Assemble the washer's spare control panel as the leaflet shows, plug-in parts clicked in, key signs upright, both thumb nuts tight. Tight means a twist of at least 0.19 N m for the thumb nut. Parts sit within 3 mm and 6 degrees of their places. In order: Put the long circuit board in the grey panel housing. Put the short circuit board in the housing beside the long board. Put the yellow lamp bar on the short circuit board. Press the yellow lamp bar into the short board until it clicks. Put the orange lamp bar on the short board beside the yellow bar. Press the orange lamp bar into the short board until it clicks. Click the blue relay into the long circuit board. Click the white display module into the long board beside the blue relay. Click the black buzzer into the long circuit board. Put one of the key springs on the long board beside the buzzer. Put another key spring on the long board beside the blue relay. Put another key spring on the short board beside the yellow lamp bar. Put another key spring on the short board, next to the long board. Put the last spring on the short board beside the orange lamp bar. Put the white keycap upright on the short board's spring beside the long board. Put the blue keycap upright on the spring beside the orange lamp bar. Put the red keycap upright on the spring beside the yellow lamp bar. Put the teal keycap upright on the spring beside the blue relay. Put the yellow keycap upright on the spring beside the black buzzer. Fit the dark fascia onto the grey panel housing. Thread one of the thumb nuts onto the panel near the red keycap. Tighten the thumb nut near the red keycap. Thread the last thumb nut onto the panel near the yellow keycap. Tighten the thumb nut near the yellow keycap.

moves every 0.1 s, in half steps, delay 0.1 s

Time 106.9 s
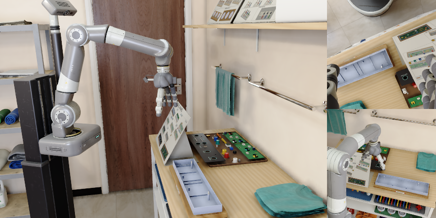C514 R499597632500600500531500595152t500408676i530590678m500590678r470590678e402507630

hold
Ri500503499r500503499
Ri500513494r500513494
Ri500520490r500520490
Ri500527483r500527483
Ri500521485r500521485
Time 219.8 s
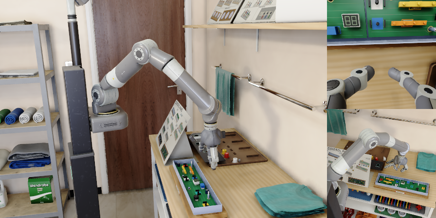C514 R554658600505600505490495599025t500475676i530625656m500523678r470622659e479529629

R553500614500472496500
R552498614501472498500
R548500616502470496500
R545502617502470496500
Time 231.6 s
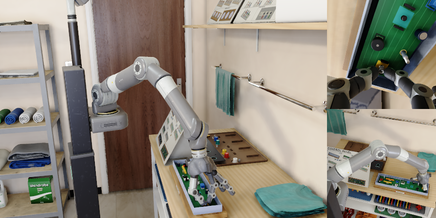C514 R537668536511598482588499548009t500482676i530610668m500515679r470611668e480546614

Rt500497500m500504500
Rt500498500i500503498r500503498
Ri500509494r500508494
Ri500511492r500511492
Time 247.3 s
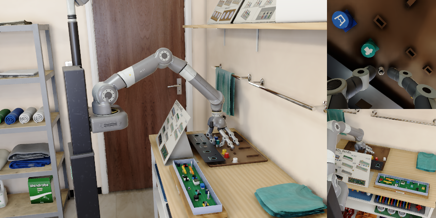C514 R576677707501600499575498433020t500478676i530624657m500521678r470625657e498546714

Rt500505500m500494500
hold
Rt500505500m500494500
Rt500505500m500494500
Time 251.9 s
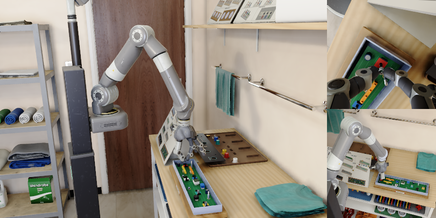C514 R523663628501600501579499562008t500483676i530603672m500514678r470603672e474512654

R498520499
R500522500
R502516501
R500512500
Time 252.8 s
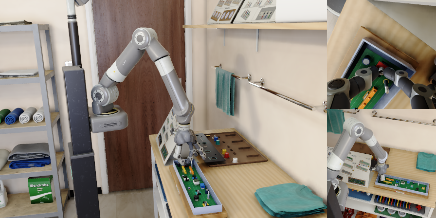C514 R523669628501600501579499562008t500483676i530603672m500514678r470603672e478515652

Rt500500501m500499500
Rt500498500m500501500
Rt500497500m500503500
Rt500497499m500503499
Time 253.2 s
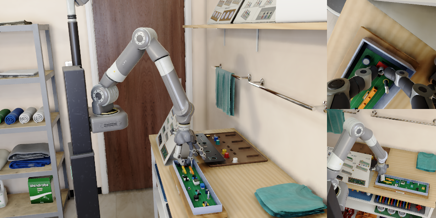C514 R523669628501600501579499562011t500481677i530603672m500515679r470603672e478515652

hold
Rt500499500i500510494m500502500r500510494
Ri500515490r500515490
R500492500i500515489m500501500r500516489
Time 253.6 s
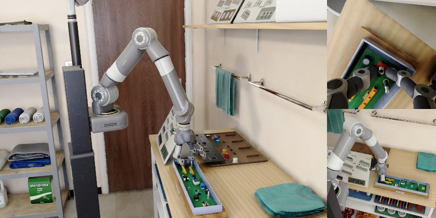C514 R523669628501600501579499562016t500479676i530609669m500518678r470608669e478515652

R500476500i500511491r500512491
R510460493i500507494r500507494
R528448482500502500500i500505496r500504496e488484517
R557454467499504502500r500502498e507502508
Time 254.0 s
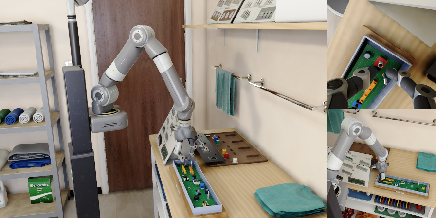C514 R524662627501600501579499562016t500479676i530622659m500518678r470622659e475512653

R589478450499506502500r500503497e536532488
R604500464502508501500e553550489
R609506506502510501500r500505496e556550508
R592506558498512499500r500503497
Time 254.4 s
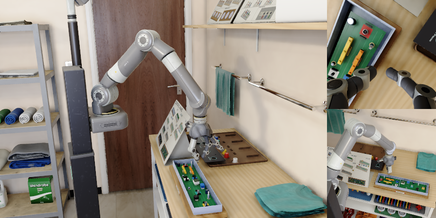C514 R544658620500600501582499557016t500479676i530624657m500518678r470620661e481517653

R568506597499512497500r500504496
R546506616499510497500r500502498
R534506619499508497500
R527508624501508498500
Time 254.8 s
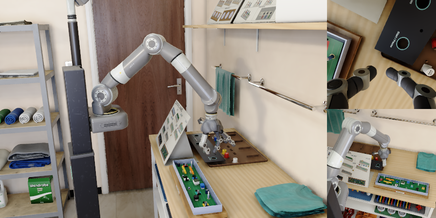C514 R558659638501600501586499551016t500479676i530624657m500519678r470624657e489523663

R522506624500508500500
R521506624500508500500
R518506625501506498500
R515508626501506498500
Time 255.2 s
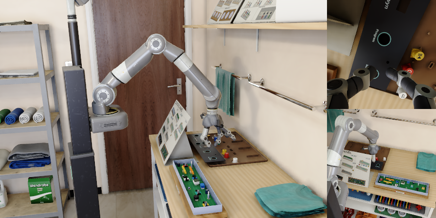C514 R563661669501600501590499544016t500479676i530624657m500519678r470625656e492524678

R515508626500508500500
R518506625500508500500
R518506625501506498500
R516506624501506498500
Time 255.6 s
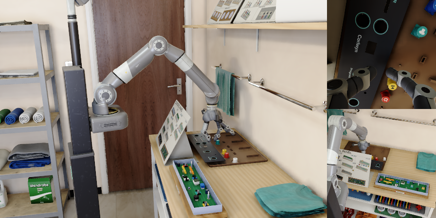C514 R567662697501600500592499539016t500479676i530624657m500519678r470625656e493527693

R516506624500508500500
R517508622502508501500
R518508616503506499500
R515508601501504498500
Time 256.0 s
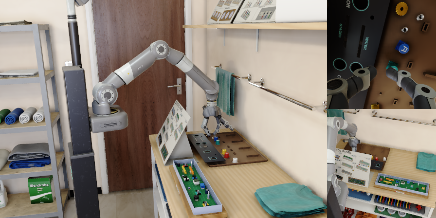C514 R571664724501600500594499533016t500479676i530624657m500519678r470625656e493534707

R515512584501502498500
R514518561501502498500
R514518537
R512514523
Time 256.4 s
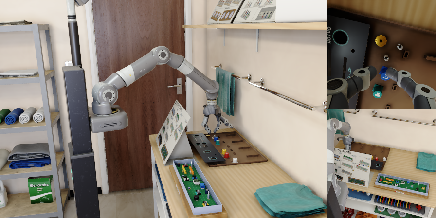C514 R574667740501600500595499531016t500479676i530624657m500519678r470625656e494542717

R508508512
R503504508
hold
hold
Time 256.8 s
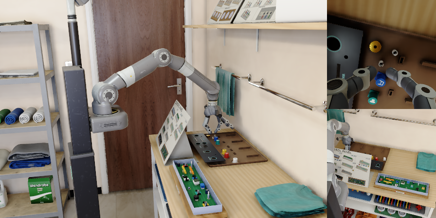C514 R576669744502600500595498531016t500479676i530624657m500519678r470625656e495546719

R500500500
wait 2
R500514500t500498500m500502500
R500528500
R500534500
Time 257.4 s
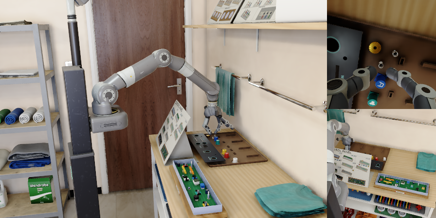C514 R576671744502600500595498531018t500478676i530624657m500519678r470625656e496546719

R500530500
R500520500
R500510500
hold
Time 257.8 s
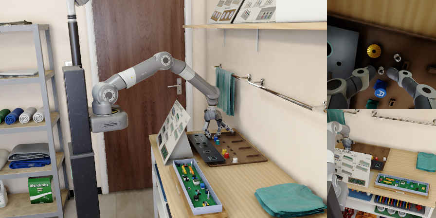C514 R576677744502600500595498531020t500477676i530624657m500520678r470625656e497550719

hold
R500504500t500505500m500495500
hold
Rt500505500m500495500
Rt500505500m500495500
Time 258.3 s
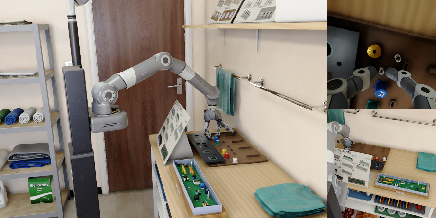C514 R575677744502600500595498531014t500480676i530624657m500517678r470625656e497551719

Rt500505500m500495500
Rt500501499m500498499
Rt500503498i500497502m500494497r500497503
Rt500504498i500493506m500493497r500493506
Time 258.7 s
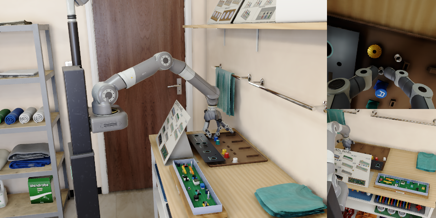C514 R575677744502600500595498531009t500482676i530624657m500514679r470625656e497551719

R500502500i500492506r500493506
Ri500492506r500492506
Ri500492506r500492506
Ri500492505r500492506
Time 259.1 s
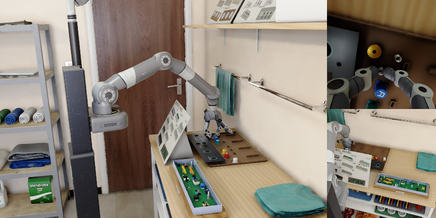C514 R575677744502600500595498531008t500482676i530616664m500513678r470618663e497551719

Ri500492505r500492505
R500494500i500492505r500494504e495496506
R500478500
R501456489r500495502
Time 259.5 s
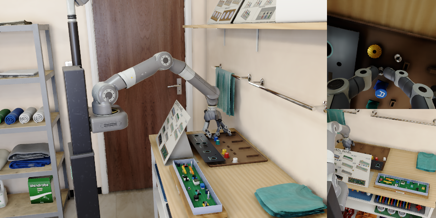C514 R575676744502600500595498531008t500482676i530606670m500513678r470608670e497550720

R500438471500498500500i500498501r500497501
R500444438500494500500r500497501
R498468403499490502500
R496488378499490502500
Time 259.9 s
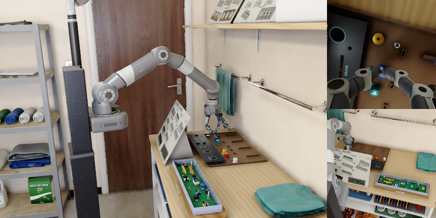C514 R576665737503600501594497533008t500482676i530603672m500513678r470604672e494541716

R497492371499490502500
R496492373499488502500
R497492376500488500500
R497492376499490502500
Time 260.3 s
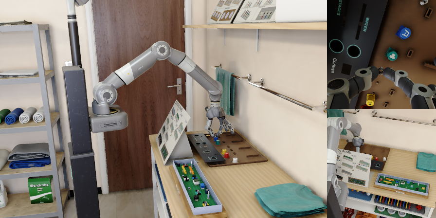C514 R575663709502600500591498542008t500482676i530602672m500513678r470603672e496534701

R496490373499490502500
R493492376499490502500
R488492376500490500500
R482494375500488500500
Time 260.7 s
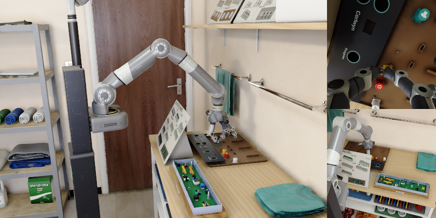C514 R574661681501600501587499549008t500482676i530602672m500513678r470603672e496530685

R478494376499488502500
R470494378499488502500
R462494381500488500500
R452494384498488499500
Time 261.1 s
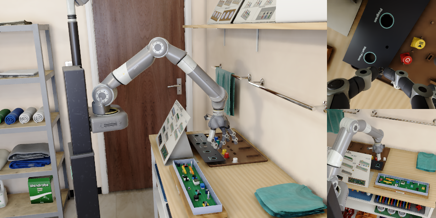C514 R569660654501600501582499557008t500482676i530602672m500513678r470603672e494527670

R441496388497490501500
R433496397499490502500e470480449
R423498403500488500500e465478451
R413498410500488500500e460476453
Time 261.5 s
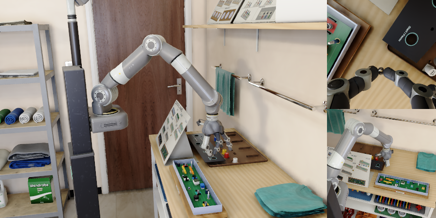C514 R556659629501600501576499564008t500482676i530602672m500513678r470603672e488523657

R407500414499490502500
R409500419499490502500
R414502423500490500500
R426504431500492500500
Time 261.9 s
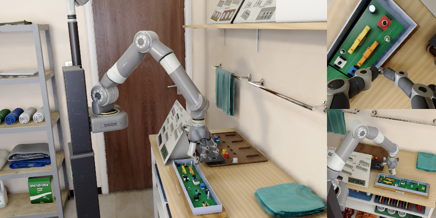C514 R536659609501600501570499571008t500482676i530602672m500513678r470603672e478518646

R441510440499494502500
R464516453
R481518465
R489514475
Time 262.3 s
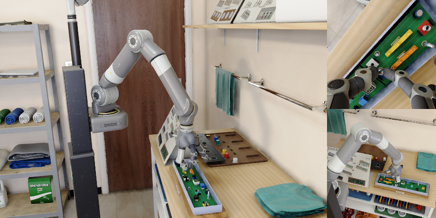C514 R523661596501600501567499575008t500482676i530602672m500513678r470603672e473517637

R493510486
R499506493
hold
hold
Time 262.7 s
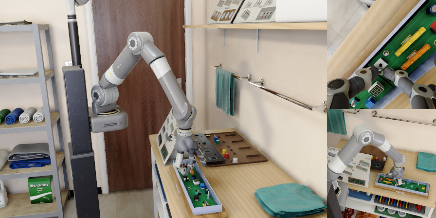C514 R521663592500600501567499574008t500482676i530602672m500513678r470603672e473519635

R498500499
hold
hold
hold
R500510500
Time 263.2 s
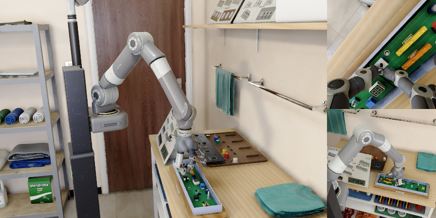C514 R521663592500600500567500574008t500482676i530602672m500513678r470603672e473519635

R500518500
R500520500
R500516500
R499512502
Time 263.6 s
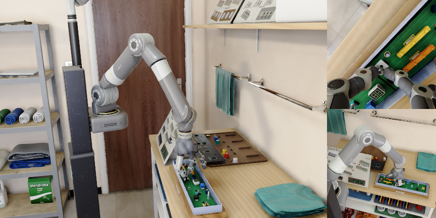C514 R521667592500600500567500574008t500482676i530602672m500513678r470603672e474521634

R500508500
R500504500
hold
hold
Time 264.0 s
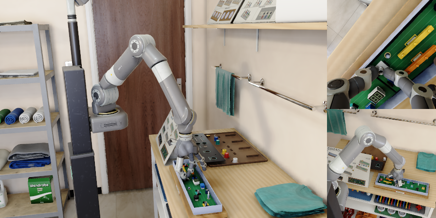C514 R521668592500600500567500574008t500482676i530602672m500513678r470603672e475522633

Rt500502499m500497499
Rt500501500m500499500
Rt500498500m500502500
Rt500497500m500503500
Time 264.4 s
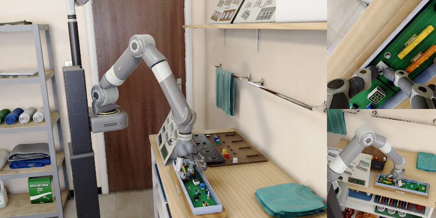C514 R521668592500600500567499574008t500481676i530602672m500513678r470603672e475522633

Rm500503500
hold
Rm500502500
hold
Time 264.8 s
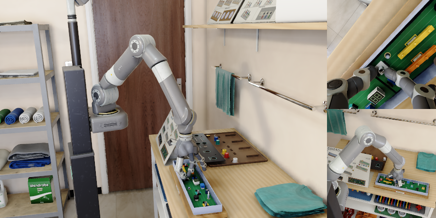C514 R521669592500600500567500574013t500480676i530602672m500516678r470603672e475522633

R500492500t500498500
R500478500
R507460510500504500500t500501500i500504498m500501500r500504498
R519444522500510500500t500501500i500513492r500512493
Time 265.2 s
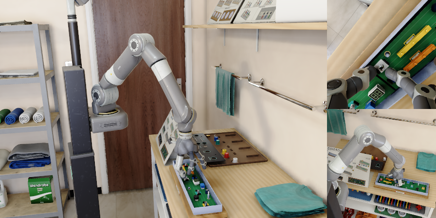C514 R521666592500600500567500574015t500478676i530602672m500517678r470603672e474521634

R539452544500522500500i500515490r500516489
R562478572500540500500i500514490r500514490
R578498590500548500500i500510492m500501500r500510492
R582502595500550500500i500507495r500506495
